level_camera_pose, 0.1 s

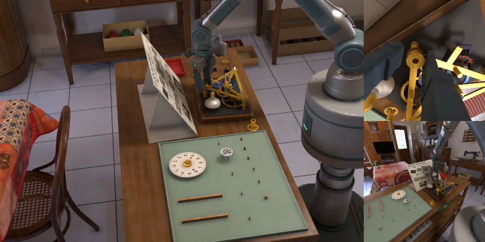R 52 1142 1736, 7 99 8, 66 -11 75, 31. Base. Camera 1242, -3 61 79, 100 5 0
R513785684507599508566489575031 B500500500

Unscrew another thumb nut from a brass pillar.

R513785684508599507575489565039
